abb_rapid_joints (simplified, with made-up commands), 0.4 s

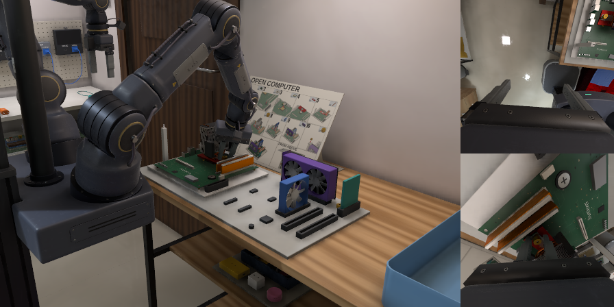R joints -12 57 -3 86 7 37 128, 529 -23 824, 1 37 -93, -83 52 20, 23. L joints -4 -8 -15 110 -23 75 -5, 314 348 1073, 0 0 -100, 0 -100 0, 110. Torso joints 511. Base. Camera -344 -1014 1315, 63 70 -34, 74 -67 0
T_ROB_R: MoveAbsJ [-11.6,56.7,-3.2,85.7,7.4,37.1,127.6], v10, fine, tool0;
T_ROB_R: g_MoveTo 22.9;
T_ROB_L: MoveAbsJ [-4.3,-8.1,-14.9,109.8,-22.6,75.4,-5.3], v10, fine, tool0;
T_ROB_L: g_MoveTo 110.0;
Set_torso [511.4];
Set_base [0.0,0.0,0.0];

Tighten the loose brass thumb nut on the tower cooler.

T_ROB_R: MoveAbsJ [-3.5,57.1,9.2,85.6,-9.5,37.3,90.3], v150, fine, tool0;
T_ROB_R: g_MoveTo 23.5;
T_ROB_L: MoveAbsJ [-4.3,-8.1,-14.8,109.7,-22.6,75.5,-5.2], v10, fine, tool0;
Set_base [-0.1,0.2,0.0];
